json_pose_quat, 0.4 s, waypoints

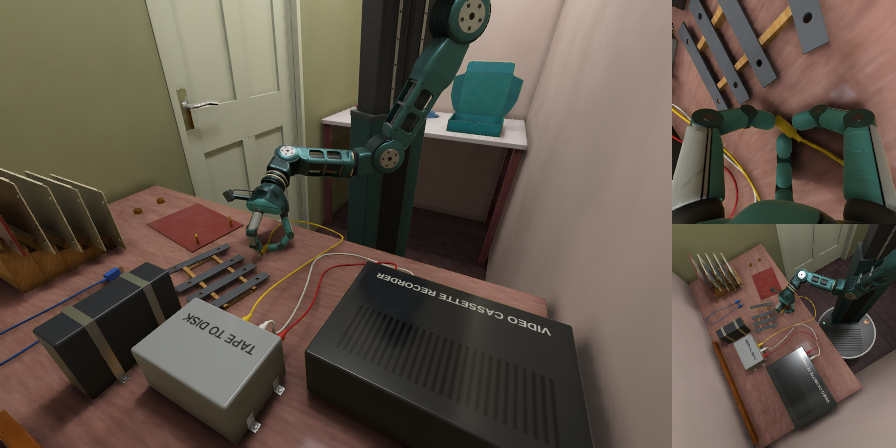R 51 -515 5, 34 -37 -86, -58 64 -50, 22, tips 0 -20 136, 17 10 136, -17 10 136. Base. Camera 640 -678 438, -72 46 -52, 53 85 1
{"arm": {"position": [0.051, -0.515, 0.005], "rotation": [0.096, -0.346, 0.901, -0.243], "gripper": 0.022, "thumb": [0.000, -0.020, 0.136], "index": [0.017, 0.010, 0.136], "middle": [-0.017, 0.010, 0.136]}, "base": [0.000, 0.000, 0.000]}

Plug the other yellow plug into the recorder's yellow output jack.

{"arm": {"position": [0.051, -0.513, 0.000], "rotation": [0.095, -0.347, 0.901, -0.242], "gripper": 0.014, "thumb": [0.000, -0.015, 0.136], "index": [0.013, 0.008, 0.136], "middle": [-0.012, 0.008, 0.136]}}
